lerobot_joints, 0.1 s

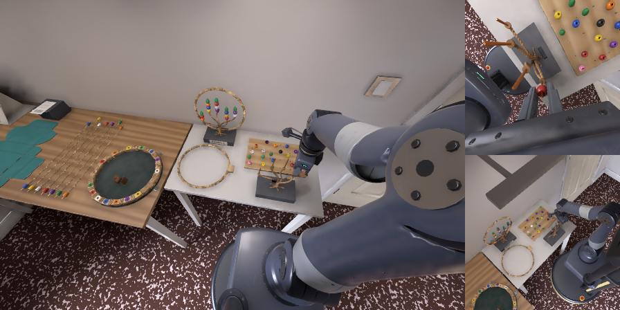R joints 0 11 111 0 59 104, 369 -1 193, 0 0 -100, 97 -25 0, 19. Torso joints 498. Base. Camera 12 168 714, 58 12 -81, 20 -98 0
{"j1.pos": 0.3, "j2.pos": 10.7, "j3.pos": 110.6, "j4.pos": 0.0, "j5.pos": 59.1, "j6.pos": 104.1, "grip.pos": 17, "t1.pos": 497.9, "forward.pos": 0.0, "left.pos": 0.0, "turn_left.pos": 0.0}

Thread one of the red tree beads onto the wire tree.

{"j1.pos": 0.3, "j2.pos": 13.4, "j3.pos": 112.8, "j4.pos": 0.0, "j5.pos": 54.0, "j6.pos": 104.2, "grip.pos": 8, "t1.pos": 497.9, "forward.pos": 0.0, "left.pos": -0.1, "turn_left.pos": 0.0}
